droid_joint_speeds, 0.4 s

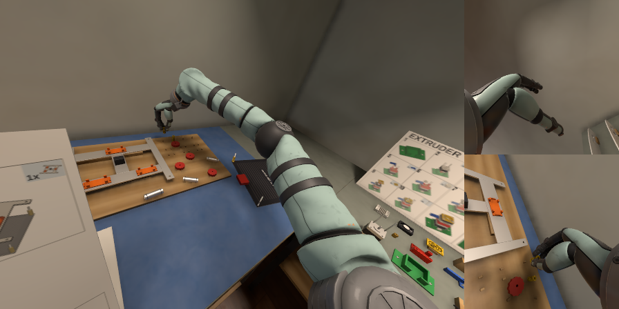R joints 108 58 -72 53 121 -72 10, 761 -252 79, -1 0 -100, 88 48 -1, 3, tips 13 30 104, 20 46 105, 5 46 105. L joints 90 122 -37 113 85 -57 66, 556 431 355, 69 13 -71, -70 -13 -70, 79, tips 12 7 104, 18 -85 106, 3 -85 105. Torso joints 91. Base. Head -42 20. Camera 253 -61 376, 53 -63 -57, -63 -74 24

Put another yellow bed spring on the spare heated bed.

[-0.15, 0.92, 0.02, 1.32, 0.12, 0.12, 0.15, 1.00, 0.000, 0.003, 0.000, 0.000, 0.000, 0.000, 0.000, 0.000, 0.000, -0.01, 0.00, -0.02, 0.00, -0.02, 0.02, 0.00, 0.02, 0.000, 0.000, 0.000, 0.000, 0.000, 0.000, 0.000, 0.000, 0.000, 0.003, 0.000, 0.000, 0.000, 0.00, 0.00]
